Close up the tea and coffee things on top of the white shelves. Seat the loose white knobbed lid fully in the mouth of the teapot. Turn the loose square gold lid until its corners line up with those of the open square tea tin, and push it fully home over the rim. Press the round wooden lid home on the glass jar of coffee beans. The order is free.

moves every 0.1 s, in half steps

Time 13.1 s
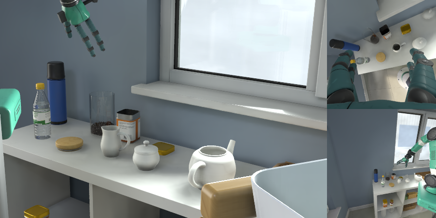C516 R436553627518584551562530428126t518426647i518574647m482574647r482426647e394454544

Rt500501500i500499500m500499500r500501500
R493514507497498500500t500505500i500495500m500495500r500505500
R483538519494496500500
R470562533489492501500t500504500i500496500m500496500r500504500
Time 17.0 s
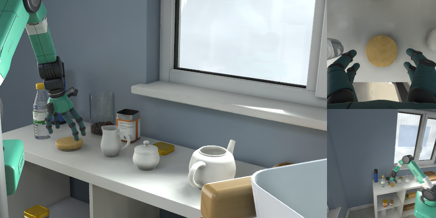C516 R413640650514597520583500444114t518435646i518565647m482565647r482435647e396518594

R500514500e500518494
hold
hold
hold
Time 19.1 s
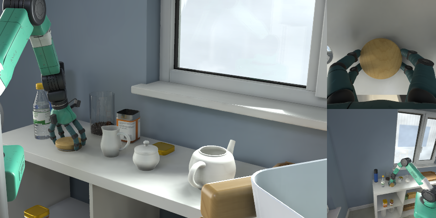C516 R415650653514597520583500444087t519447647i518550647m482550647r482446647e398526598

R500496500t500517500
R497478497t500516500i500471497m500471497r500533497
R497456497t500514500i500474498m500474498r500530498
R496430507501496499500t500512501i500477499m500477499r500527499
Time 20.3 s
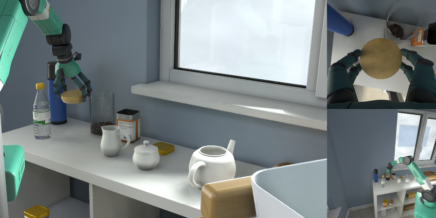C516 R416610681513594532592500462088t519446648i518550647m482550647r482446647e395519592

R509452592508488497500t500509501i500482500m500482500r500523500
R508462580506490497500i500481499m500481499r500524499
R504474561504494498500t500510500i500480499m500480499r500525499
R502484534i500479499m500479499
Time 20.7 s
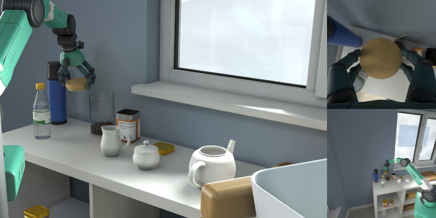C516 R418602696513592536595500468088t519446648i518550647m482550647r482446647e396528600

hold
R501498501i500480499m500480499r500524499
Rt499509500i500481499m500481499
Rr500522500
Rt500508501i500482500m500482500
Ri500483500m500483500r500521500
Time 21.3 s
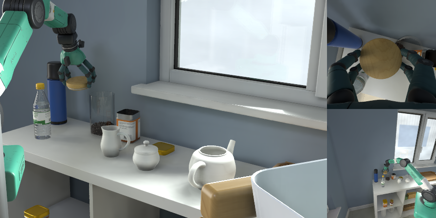C516 R418602696513592537595500468088t518446648i518550647m482550647r482446647e396529601

Rt500508501
Ri500482499m500482499r500523499
R503500500t500510500i500481499m500480499r500525499
R523494499
R545488498
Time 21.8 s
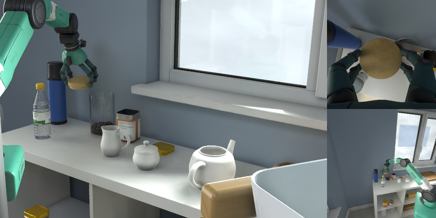C516 R421601696513592537595500468088t519446648i518550647m482550647r482446647e397529601

R570484494m500481499r500523499
R582484490501498501500
R580502489t499508501i500482500m500482500r500522500
R568524491
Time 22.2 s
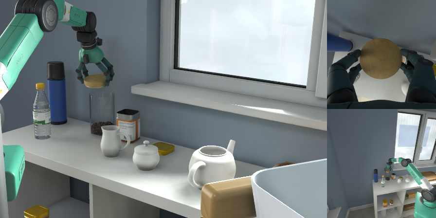C516 R437600694512592537595501468088t518446648i518550647m482550647r482446647e406531600

R539534495
R514532499t500509500i500482499r500524499
R501528499t500510500i500480499m500480499r500525499
R499522499t500511500i500479499m500479499r500526499
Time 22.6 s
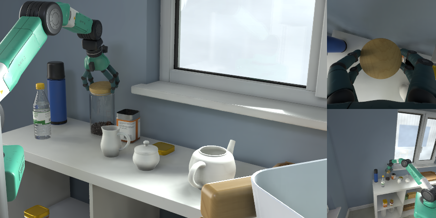C516 R441607694512592537595501468088t518446648i518550647m482550647r482446647e409534601

R498512496
R497504492t500510501i500480499m500480499r500524500
R498504493493500502500
R500506500486500504500
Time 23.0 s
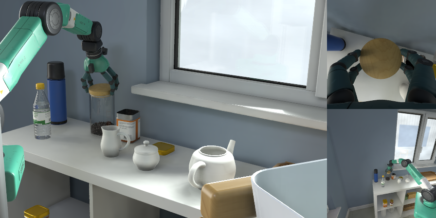C516 R440608693511593534595500468088t518446648i518550647m482550647r482446647e409534601

R502510507480500507500
R502508507480500507500t500510500r500525499
R502504504486500504500
hold
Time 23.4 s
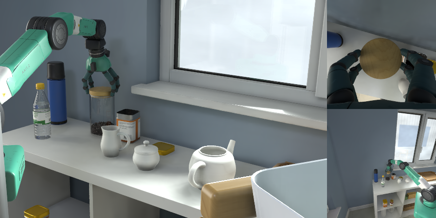C516 R441610694508597523595500468088t519446648i518550647m482550647r482446647e411545607

hold
R500500500
Ri500481499m500481499r500524500
hold
R500502500
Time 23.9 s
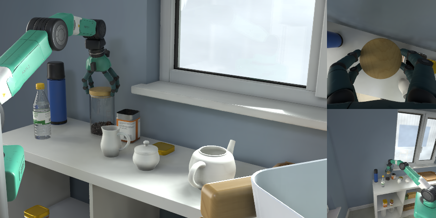C516 R441610694508597523595500468088t519446648i518550647m482550647r482446647e411546608

R500506503t500507501i500485500m500485500r500519501
R500506503t500503500i500494500m500494500r500507500
Rt500499500i500501500m500501500r500499500
Rt500497500i500503500m500503500r500497500
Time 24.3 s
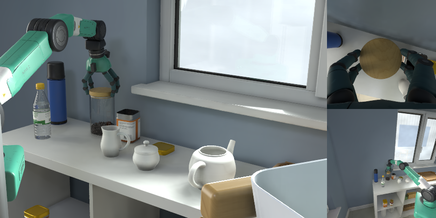C516 R441611694508597523595500468090t519445647i518551647m482551647r482445647e411547608

Rt500495500i500505500m500505500r500496500
Rt500495499i500508500m500508500r500494500
Rt500497499r500497500
Rr500499500
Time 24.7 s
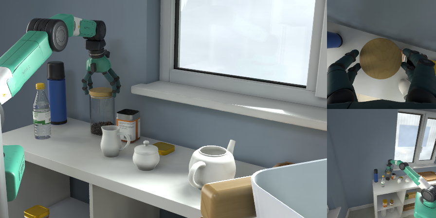C516 R441611694508597523595500468102t519440647i518558647m482558647r482440647e411547608

Rt500501500r500501500
R500486500501500501500
R500472500503500500500t500507500i500497500m500497500r500504500
R501466501508500497500t500513500i500490500m500490500r500512500
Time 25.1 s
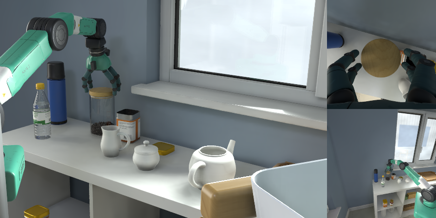C516 R441608694508597524595500468101t519442647i518559647m482559647r482441647e411545608

R502470507513500495500t500511500m500490500
R502478510514500496500t500507500i500490500m500490500r500512500
R502490513514500496500t500503500i500490500m500490500r500505500
R503498511513500495500t500503500i500496500m500496500r500505500
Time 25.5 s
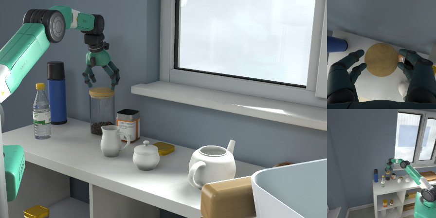C516 R441603696511594533595500468077t519453647i518547647m482547647r482454647e410539604

R502498510510500495500t500505500i500496500m500496500r500504500
R500500506t500497500i500497500m500496500r500505500
R500502503t500504499i500485498m500485498r500514498
R501504501t500501500i500499500m500498500r500502500
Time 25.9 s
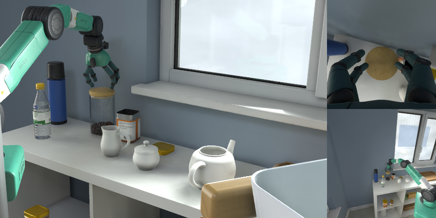C516 R441603698513592537595500468069t519455647i518540647m482540647r482461646e409537603

R500506500t500512499i500488499m500489499r500512499
R500514500t500501500i500506500m500506500r500494501
R500520500
R501522501m500508500
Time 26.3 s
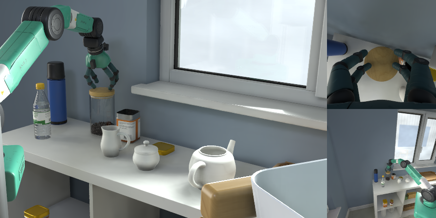C516 R441605698513592538595500468062t519460646i518539647m482535646r482466646e409538604

R500530503m500508501r500490501
R500534503m500509501r500489501
R500538503m500510501r500487501
Rm500511501r500486501
R500538503m500513502r500485502
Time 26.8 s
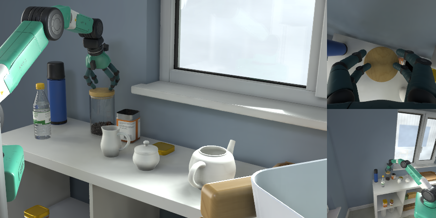C516 R442605698513592538595500468067t519458646i518542646m482536645r482465645e410538604

Rm500514502r500483502
Rm500515502r500482502
R500534503m500516503r500480502
R500512500m500518503r500479502
R497482494t500497500i500503500m500522502r500475501
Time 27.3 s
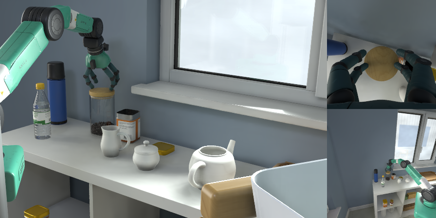C516 R441605697512592537595500468067t519458646i518542646m482544647r482452647e409538604

R502454474503502500500t500486500i500514500m500533498r500467497
R507430447507504498500t500486500m500516498r500487499
R520448418508506497500m500501499r500502500
R535486408508506497500m500491500r500511501
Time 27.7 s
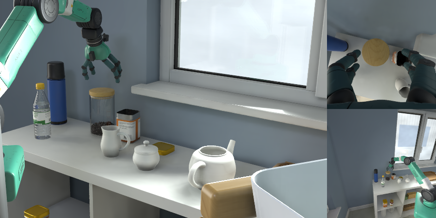C516 R444594685515590541594500465094t519444646i518555646m482562646r482437646e408524593

R545514403510508495500r500509501
R549526404510510495500m500496500
R549536410510510495500
R551546420508508497500r500501500
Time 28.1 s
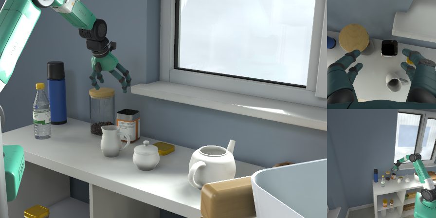C516 R455600666521586547591500459095t519444646i518555646m482557646r482443647e410512578

R543550447506506497500r500501500
R531550477
R517536496
R507514501500500500500
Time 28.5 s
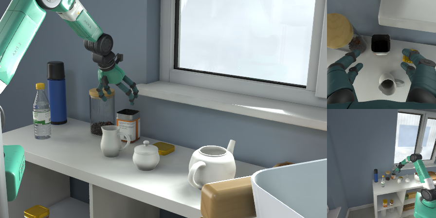C516 R461608661523585548591500458095t519444646i518556646m482557646r482444646e414513577

hold
hold
hold
hold
hold
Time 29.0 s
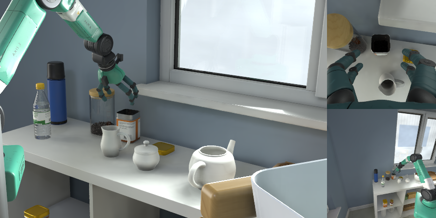C516 R461608661523585548591500458095t519444646i518556646m482557646r482444646e414513577

hold
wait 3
R505526513500502500500
R510552528
R515572540500502500500
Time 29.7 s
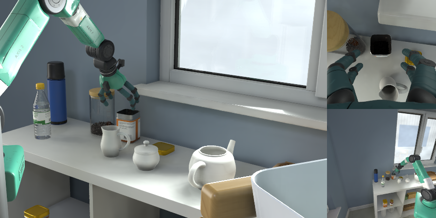C516 R462615665523585548590500457095t519444646i518556646m482557646r482444646e416516581

R518576543
R517568537503502500500
R516554530t500506500i500493500m500493500r500506500
R510538522t500512500i500487500m500487500r500512500
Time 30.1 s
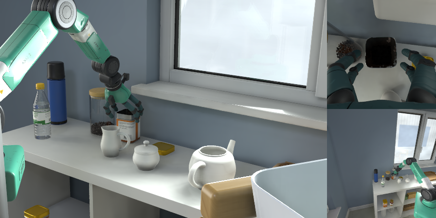C516 R466629672523584548590501456089t519447646i518552646m482553646r482447646e421528590

R508526515500500500500i500487500m500487500r500512500
R503514508t500507500i500489500m500488500r500512500
Rt500504500i500495500m500494500r500505500
Rt500504500i500500501m500496500r500505500
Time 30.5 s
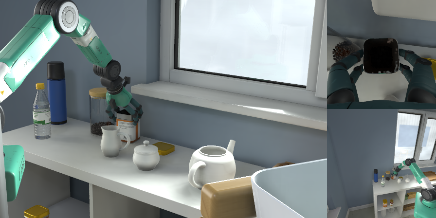C516 R466632674523585548590501456071t519456647i518543646m482542646r482457646e422531593

Rt500498500i500492500m500493500r500507500
Rt500503500i500483498m500485498r500515498
Rt500508500i500475496m500478497r500521497
Rt500510499i500479496m500481497
R499496499i500481497r500522497
